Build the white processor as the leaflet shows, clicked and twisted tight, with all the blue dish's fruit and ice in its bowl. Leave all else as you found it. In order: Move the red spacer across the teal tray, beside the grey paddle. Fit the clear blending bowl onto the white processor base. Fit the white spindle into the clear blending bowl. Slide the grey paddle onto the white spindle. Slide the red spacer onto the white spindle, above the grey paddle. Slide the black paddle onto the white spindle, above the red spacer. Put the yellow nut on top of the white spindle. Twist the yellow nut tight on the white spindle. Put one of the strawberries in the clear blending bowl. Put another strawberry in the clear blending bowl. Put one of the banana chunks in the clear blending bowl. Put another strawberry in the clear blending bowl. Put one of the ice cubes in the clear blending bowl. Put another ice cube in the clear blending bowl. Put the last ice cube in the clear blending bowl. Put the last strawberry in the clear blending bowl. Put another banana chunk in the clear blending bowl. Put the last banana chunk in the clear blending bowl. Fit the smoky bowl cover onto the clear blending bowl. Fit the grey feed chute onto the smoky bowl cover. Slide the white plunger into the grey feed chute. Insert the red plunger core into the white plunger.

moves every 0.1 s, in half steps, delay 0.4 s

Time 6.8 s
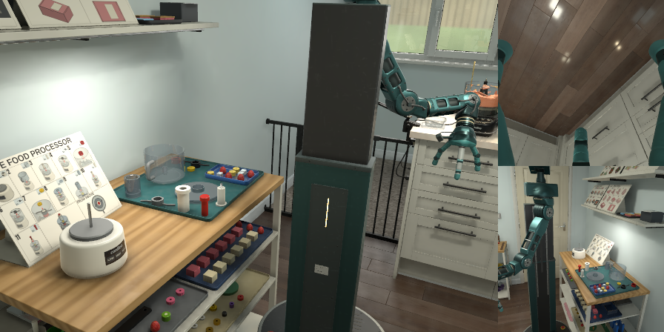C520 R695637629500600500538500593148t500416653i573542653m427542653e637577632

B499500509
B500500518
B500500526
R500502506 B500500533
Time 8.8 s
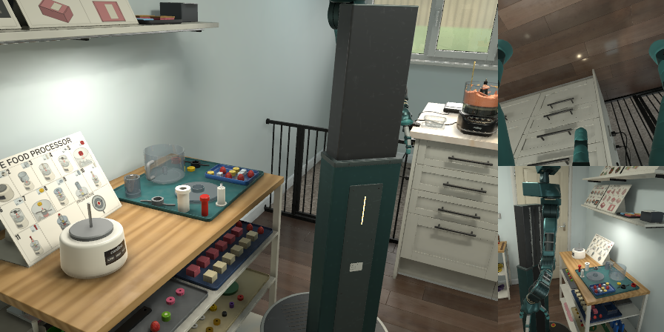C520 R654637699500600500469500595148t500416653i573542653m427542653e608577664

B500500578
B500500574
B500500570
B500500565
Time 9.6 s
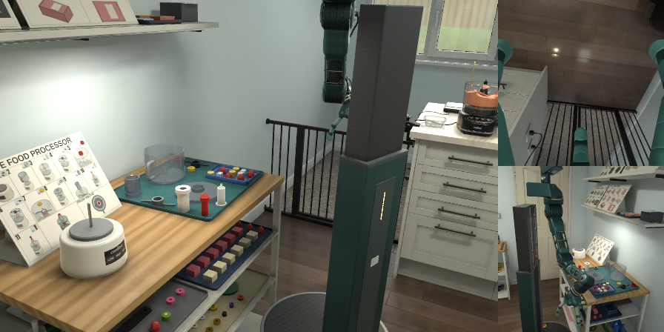C520 R607637721500600500430500571148t500416653i573542653m427542653e580577669

B500500534
B500500527
R503498500 B500500520
B500500513
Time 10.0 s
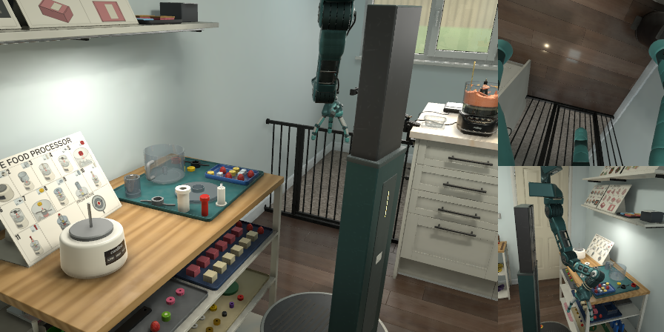C520 R590637722500600500420500560148t500416653i573542653m427542653e571577667

hold
hold
hold
R476492506503478497500t500505500i495497500m505497500 B500500500
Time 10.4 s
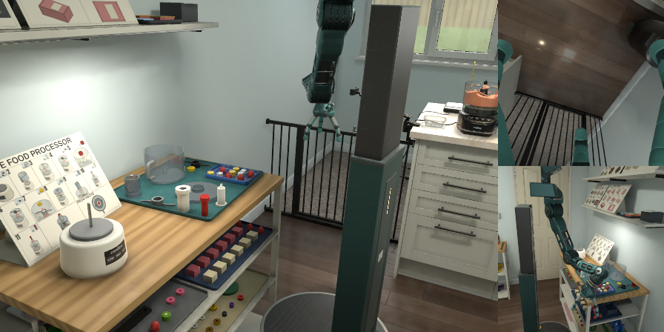C520 R583637723500600500416500555148t500416653i573542653m427542653e568577666

R448484515507456493500t500511500i491495500m509495500
R429478517510444491500t500511500i490494500m510494500
R419474515510438491500t500509500i491495500m509495500
R412470510510436491500t500506500i491495500m509495500
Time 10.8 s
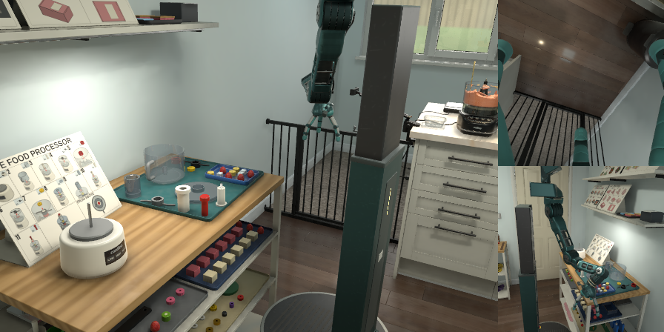C520 R581637723501600501413500549148t500417653i571541653m429541653e567578665

R409468508513436491500t500505500i491495500m509495500
R405464503514436492500t500505500i491495500m509495500
R398460499513434493500t500507500i491495500m509495500
R393456496513436493500t500508500i490494500m510494500
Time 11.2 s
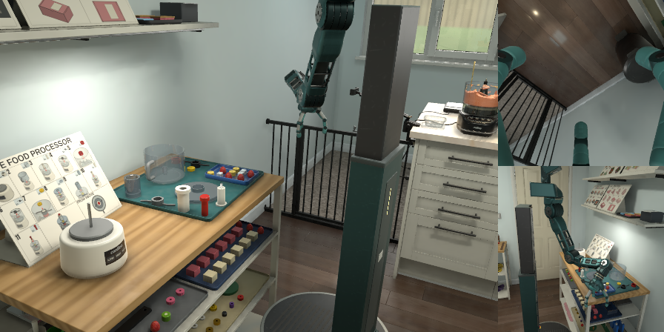C520 R564631727506599510400505506120t500431653i559534653m441534653e558581659

R390454490514438495500t500508500i490494500m510494500
R389454485514440498500t500508500i490494500m510494500
R389454483514440498500t500508500i490494500m510494500
R390452481514440498500t500508500i489494500m511494500
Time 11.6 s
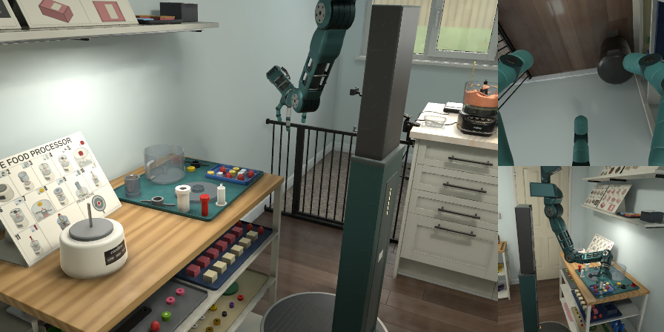C520 R542622728504597522410513459097t500439653i547527653m453527653e552584651

R390450481514440498500t500509500i489494500m511494500
R390450481514440498500t500512500i489494500m511494500
R389450480514440498500t500512500i489493500m511493500
R390452481514440498500t500513499i488493499m512493499
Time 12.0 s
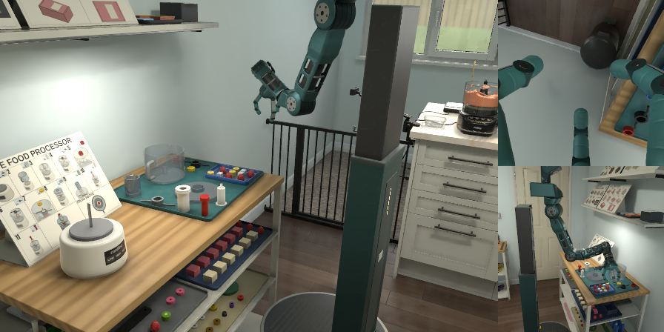C520 R517612725495595532437522426071t500449653i535520653m465520653e547585645

R392452483514440498500t500513499i494497499m506497499
R392452480514442498500t500513500i495497500m505497500
R390450481514442498500t500512500
R392450483513444499500t500502499i495497498m505497498
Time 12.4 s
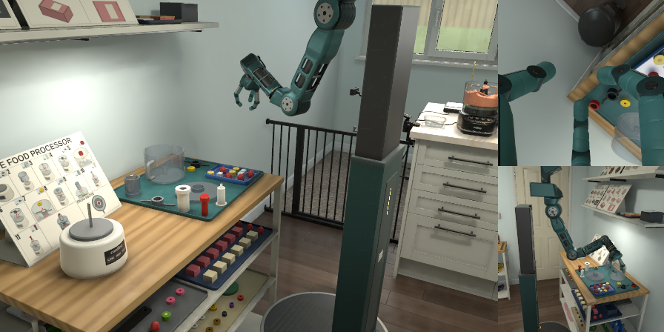C520 R493601722482591537476532408040t500464653i521512653m479512653e542584644

R392452483513446499500t500511495i482490491m518490491
R395454483511448498500t500502500i499499500m501499500
R402456485510454499500t500508498i493496497m507496497
R424466488507466502500t500496503i508505504m492505504
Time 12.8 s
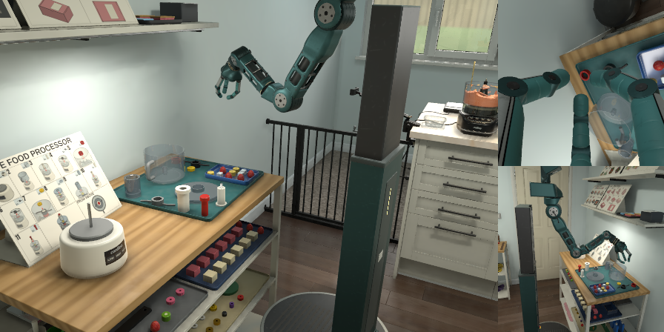C520 R468590718469588536517542411023t500478652i516509652m484509652e534580646

R447476492504476502500t500499502
R475488496503488500500t500498502
hold
hold
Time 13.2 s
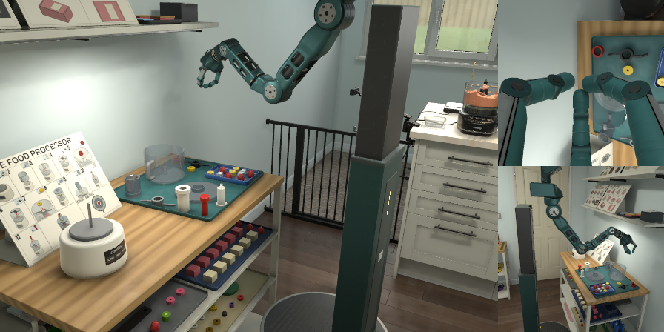C520 R447581715459586530546548425008t500484651i509505650m491505650e525573650

R501500501499500501500
hold
hold
hold
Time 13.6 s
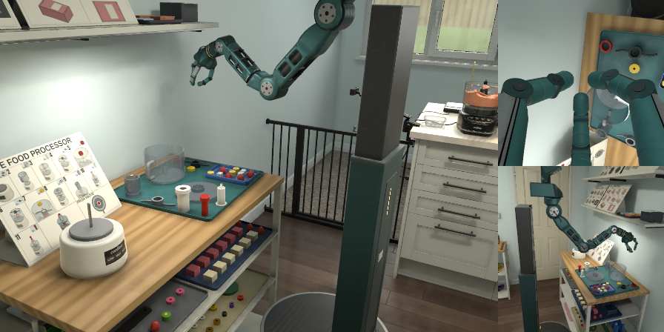C520 R444579714458586529550549429019t500482653i515509652m485509652e523572651

R500506500
R501512499e500512500
R501520499e500522500
R500528500e499530501
R499536501e499536501
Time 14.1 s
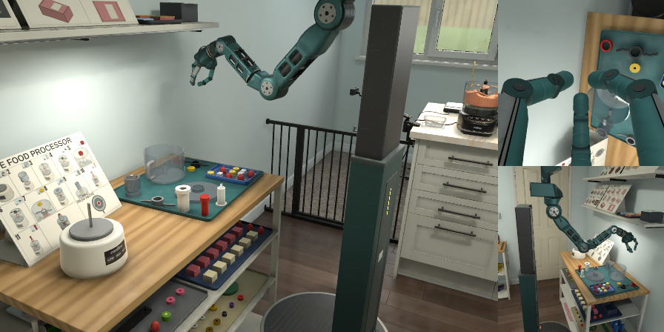C520 R444579714457586529550549429020t500482653i515509653m484509653e523572651

R499544501e500542500
R500550500e501544499
R501550499e503544497
R500544500e501542499
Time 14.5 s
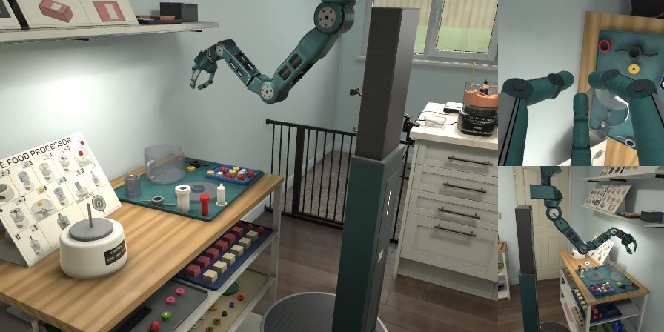C520 R444584714457586529550549429020t500482653i515509653m484509653e523578651

R500538500e500540500
R500538500e500540500
R500540500e500540500
R500540500e500540500
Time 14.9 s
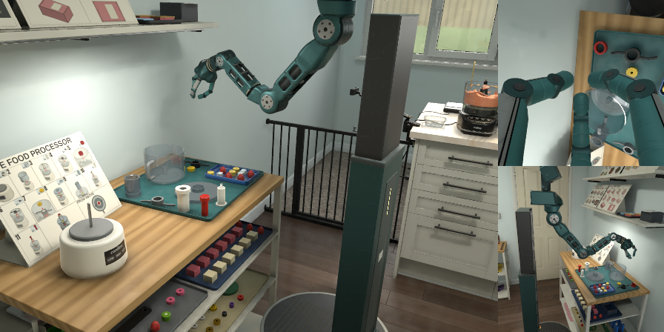C520 R444595714457586529550549428020t500482653i515509653m484509653e524587651

R500538500e499540501
R500540500e499542501
R500542500e500544500
R500544500e500544500
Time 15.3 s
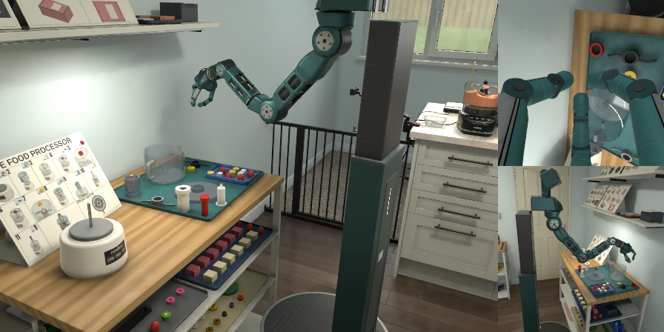C520 R444604714457586529550549429020t500482653i515509653m484509653e524596651

R500542500e500542500
R500544500e500542500
R500542500e500542500
R500542500e500542500
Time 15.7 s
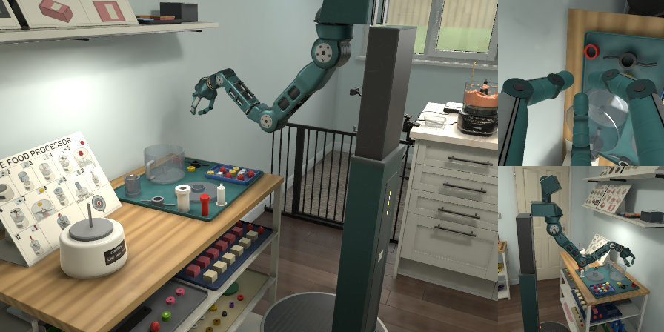C520 R444613714457586529550549429020t500482653i515509653m484509653e524606651

R500542500e500542500
R500540500e500542500
R501540501e500542500
R500542500e500542500
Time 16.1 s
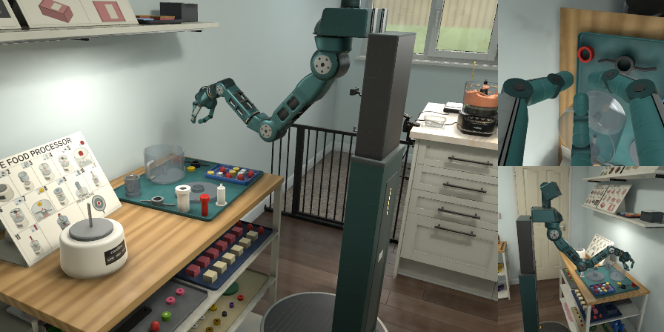C520 R444622714457586529550549429020t500482653i515509653m484509653e524615651

R500542500e500542500
R500542500e500542500
R500540500e500542500
R500542500e500542500
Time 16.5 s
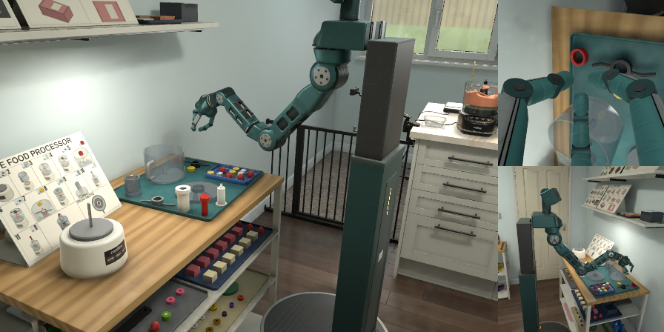C520 R444631714457586529550549429020t500482653i515509653m484509653e524624651

R500540500e500542500
R500540500e500542500
R500538500e499540501
R500532500e497538503
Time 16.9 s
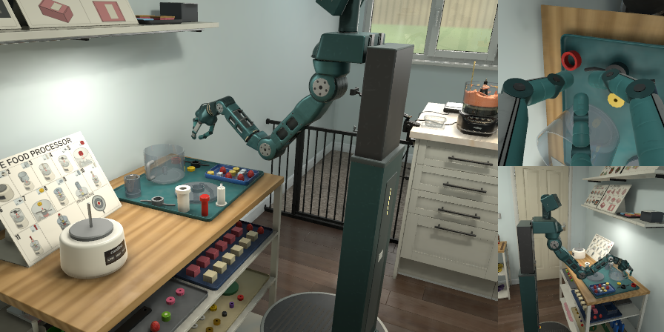C520 R444641714457586529550549429020t500482653i515509653m484509653e524633651

R500522500e497530503
R500514500e499518501
hold
hold
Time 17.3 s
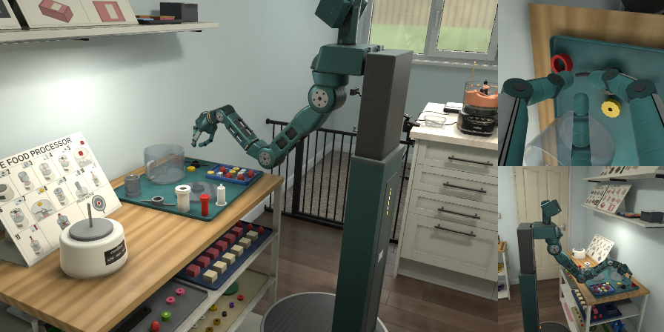C520 R444649714457586529550549428020t500482653i515509653m484509653e524642651

hold
hold
hold
R500478500
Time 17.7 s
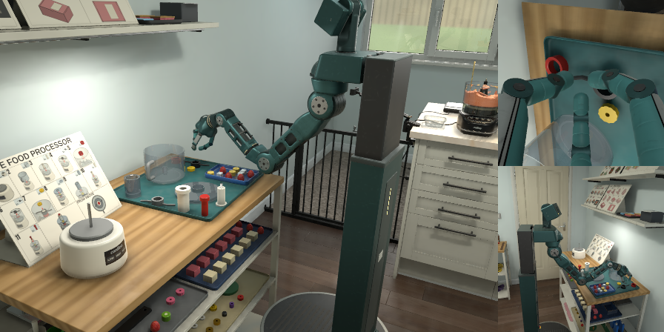C520 R444651714457586529550549429020t500482653i515509653m484509653e523644652

R500454500
R496436498496504496500
R489434497491510490500
R472458496481514482500
R454494494476514474500
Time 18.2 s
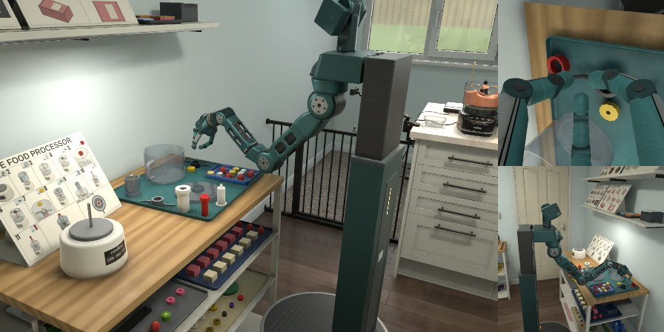C520 R444647714457586529550549428020t500482653i516509653m484509653e522643653

R436526502484496474500
R426548508497474481500
R432562511502468487500
R443566512503470492500
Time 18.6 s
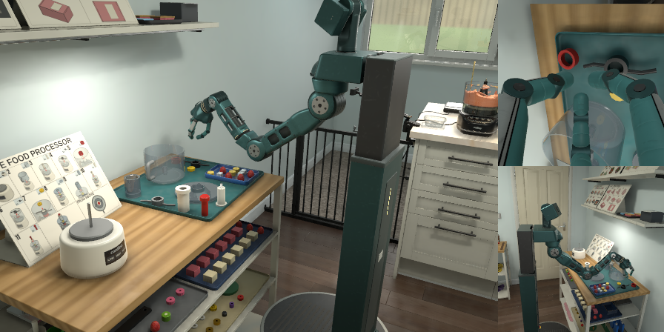C520 R438639713471593520548533419020t500482653i516509653m484509653e509628658

R466558507503480497500
R486544502
R496526501
R499510501
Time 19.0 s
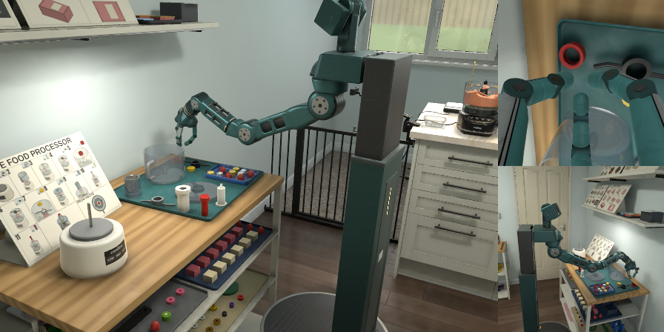C520 R424651715480597514567524430020t500482653i516509653m484509653e502615661

hold
hold
R503518503503500500500
R504536504
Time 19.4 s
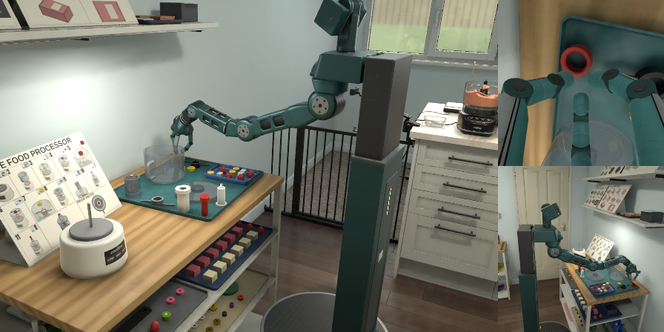C520 R422657716479597514569525432020t500482653i516509653m484509653e502614661

R503546503
R500542503
R500538500
R500528500
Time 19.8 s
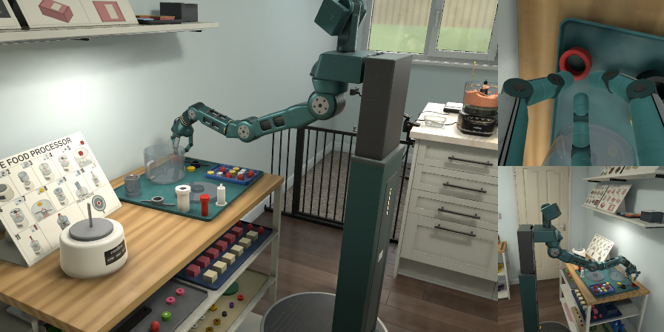C520 R423661716479597515569526433020t500482653i516509653m484509653e503616661

R501516499
hold
hold
R500502500
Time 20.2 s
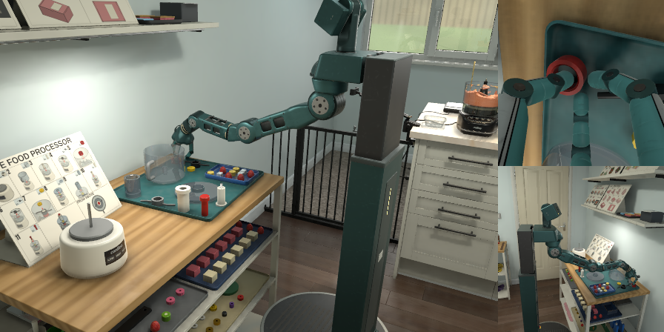C520 R423669717479597515569526433020t500482653i516509653m484509653e503617661

Rt500503500i498499500m503499500
Rt500505500i496498500m504497500
Rt500505500m505497500
Rt500505500i496498500m505497500
Rt500505500i496498500m505497500
Rt500501499i496498500m501499499
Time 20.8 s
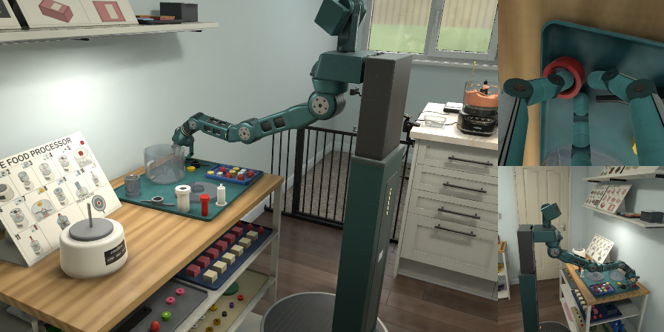C520 R423669717479597515569526433017t500483653i515508652m486508653e503617660

Rt500506497i493496496m508495495
Rt500512493i486492491m515491490
R500496500t500517490i482489486m520489486
R500478500t500517490i484491489m517490488
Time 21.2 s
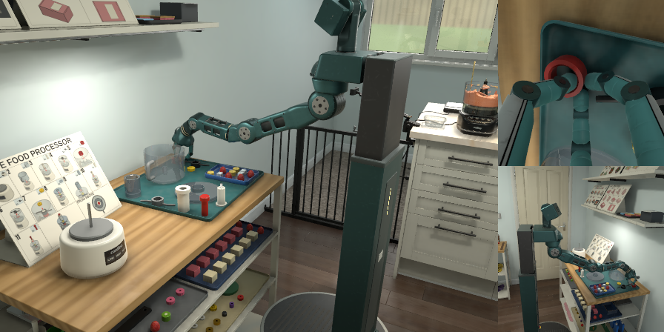C520 R423669717479597515569526433008t500488653i511506653m490506654e503617660

R499456499
R497428494t500516491i486491490m516490489
R496408484i486491490m516490489
R496398466
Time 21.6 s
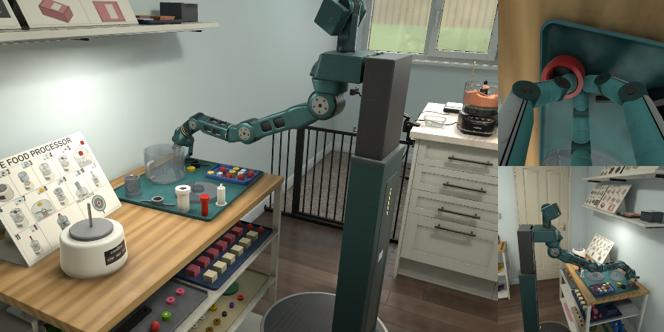C520 R423669717479597515569526433002t500488652i507504650m493504651e503617660

R494396449
R490406427i486491490m515489489
R488418413i487491490m515489489
R486434402i487491490m515489489
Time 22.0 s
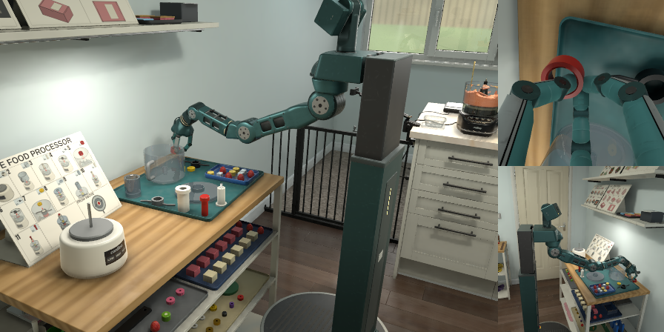C520 R422652714478596515569526433002t500488652i507504650m493504651e502616659

R486442393i487490490m515489489
R486452388t500517491i487490491m515489490
R489462385i487490491m515489490
R492478382i487490491m515488490
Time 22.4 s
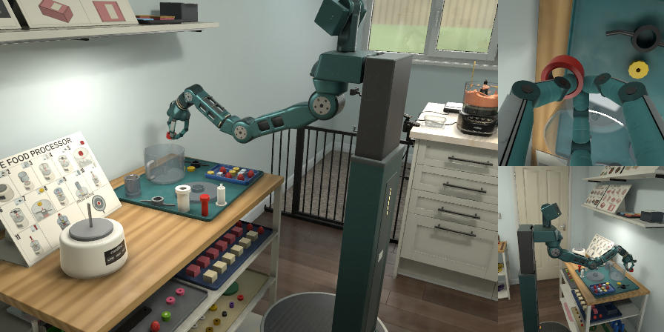C520 R420633698478596516569527433002t500488652i507504650m493504651e496614651

R496496381i487490491m514488489
R502516384499498499500i487490491m514488489
R508536387i487490491m514488489
R511554397i488489490m514488489
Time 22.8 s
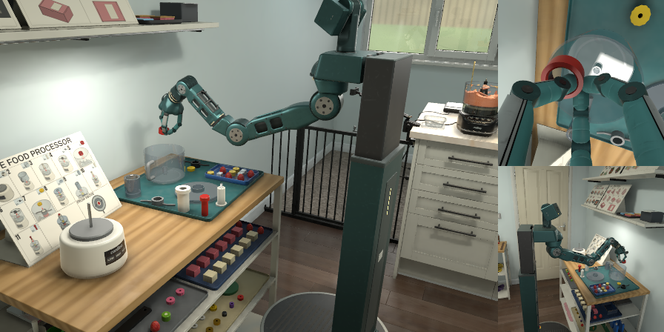C520 R417623674478596515569526433002t500488652i507504651m493504651e492614638

R515568404i488489490m514488489
R516582414i488489490m514487489
R514592424t500517490i488489491m514487489
R512602442i488489491m513487489
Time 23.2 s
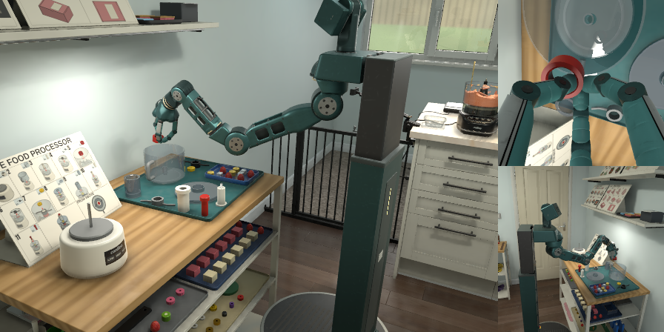C520 R417628648478596515570526433002t500488652i507504651m493504651e493621623

R510606458i489489491m513487489
R507596475i489489491m513487489
R503578489i489489491m513487489
R502558496i489488491m513487489
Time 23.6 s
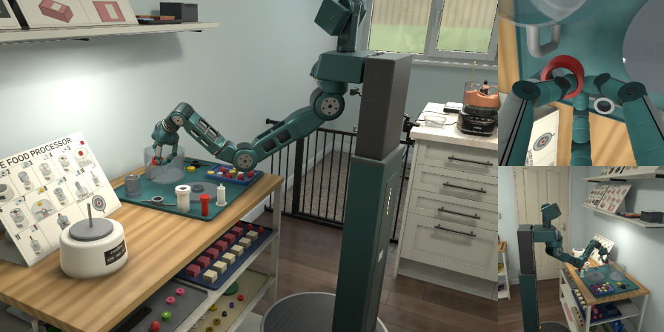C520 R420647631478597515570526433002t500488652i507504651m493504651e502633614

R500538497i489488491m513487489
R500518500i489488491m513486489
Ri489488491m513486489
Ri490488491m512486489
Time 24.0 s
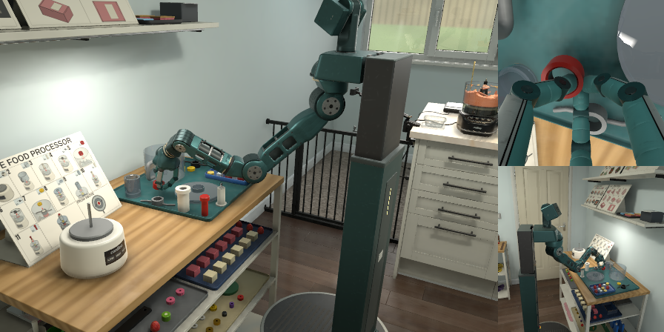C520 R421666626479597515570526433002t500488652i507504651m493504651e508639612

R500502500t500518490i490488491m512486489
Rt500513493i492492494m510491493
Rt500505498i497497498m503496498
Rt500499500i501500500m499500500
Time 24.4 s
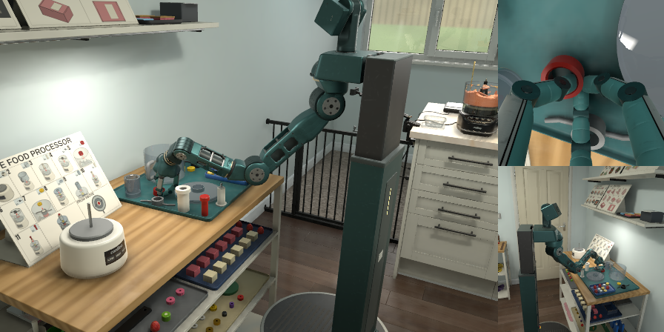C520 R421670626479597515570526433002t500488652i507504650m493504651e508640613

Rt500499500i501501500
Rt500499500i502501500m499501500
Rt500499499i502501500m498501500
Rt500495499i505503500m493504500
Rt500493499i507504501m490506501
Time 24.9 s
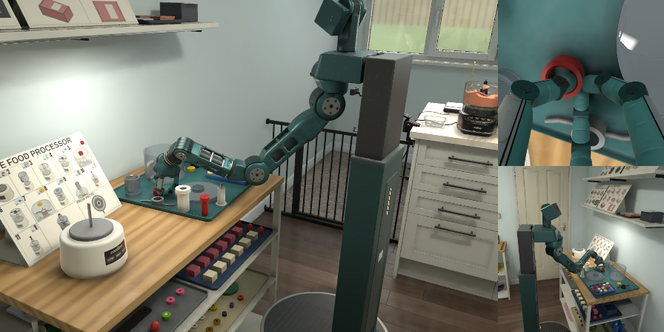C520 R421670626479597515570526433006t500486653i508505651m492505651e508640613

Rt500495500i507504502m489506501
Rt500499500i506504502m491505501
Ri506503502m493504501
Ri506503503m495503502
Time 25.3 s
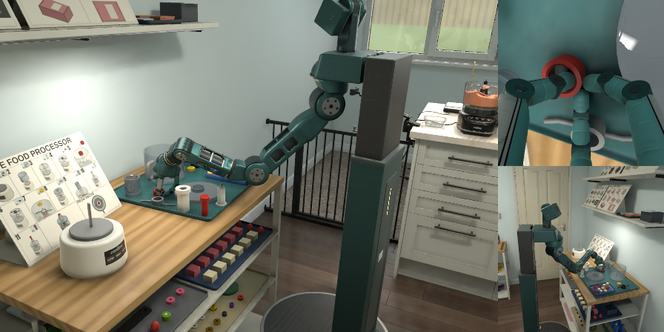C520 R421670626479597515570526433015t500481652i512507650m487507651e508640613

Ri506504503
hold
Ri506504503m498501502
Rm499501502
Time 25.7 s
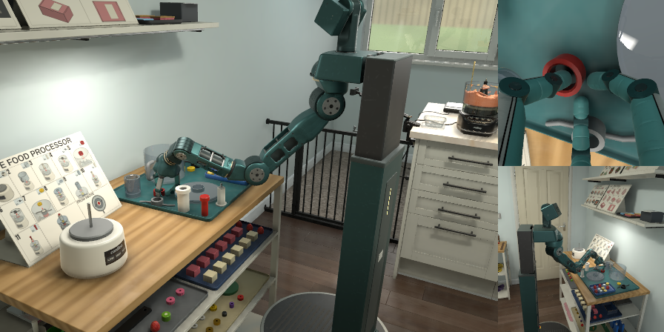C520 R421669626478597515570526433024t500480652i515509651m480512652e508640613

R501496501i507504503m499500502e500492500
R501482501m500500501e500478500
R499464501i505503501m502499499e500464500
R500450500i498499499m503498499e497456500
R500448500i496498498e499456499
R500454500e499458499
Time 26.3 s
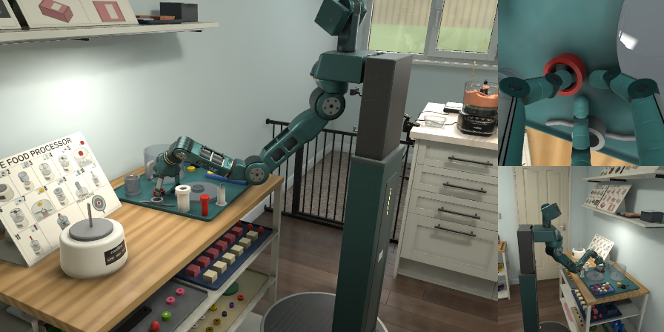C520 R422668626479597515570525433029t500480652i520512654m479512654e508638613

R500460500i497499499e500460500
R500462500e500460500
R500460500e500460500
R500460500e500460500
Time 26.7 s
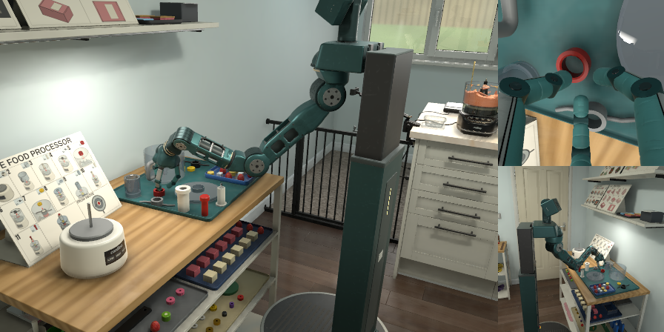C520 R421658626479597515570526433026t500480652i520511653m482511653e508628612

R500468500e503462500
R500484500e503474500
hold
hold
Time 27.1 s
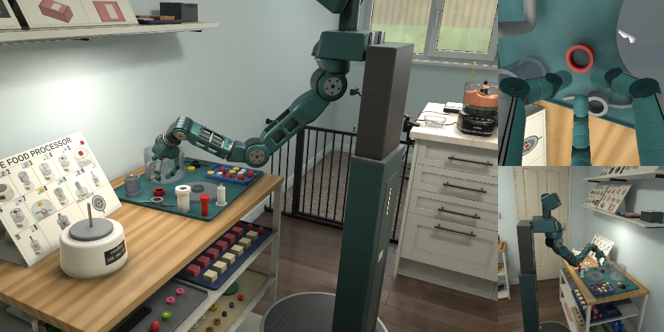C520 R421649626479597515570526433025t500480652i518510652m482510653e508619612

hold
hold
R510486523501502501500
R521472549501506501500
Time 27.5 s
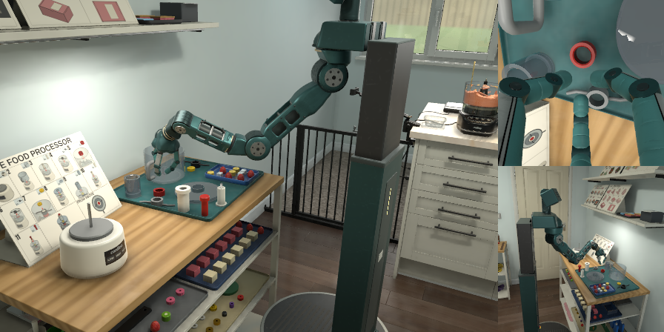C520 R421647626479597515570525433024t500480652i518510652m482510653e508616613

R532462574499510501500
R537454591499512501500
R541450601500512503500
R542452602501514501500
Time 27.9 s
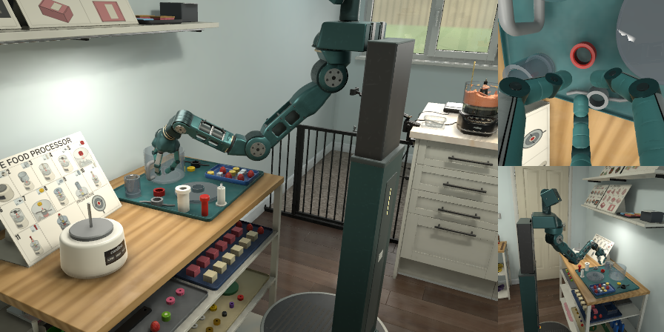C520 R423644629478596516569526432024t500480652i518510652m482510653e509617615

R542454605501514501500
R542456605500514503500
R544458607500514503500
R542460608501514501500
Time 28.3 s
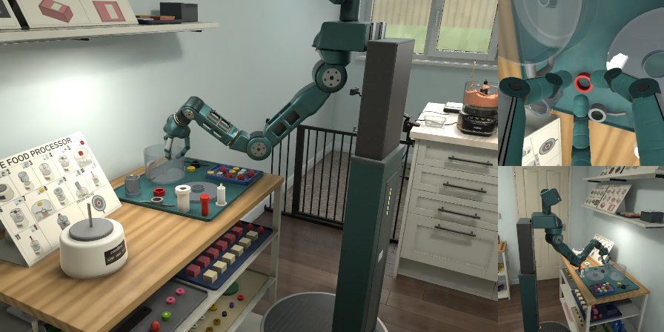C520 R431635649478596517562527426024t500480652i518510652m482510653e511619624

R544462609501514501500
R542466608501512501500
R544468609501512501500
R544470609501514501500
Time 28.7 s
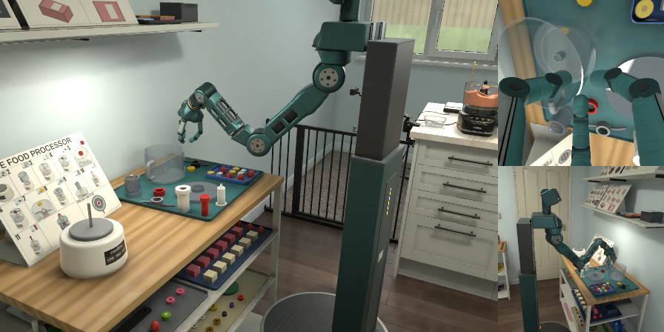C520 R441625672478596519553529420024t500480652i518510652m482510653e512618635

R542472611500514503500
R542476611500514503500
R543478612503514503500
R543480612503514503500
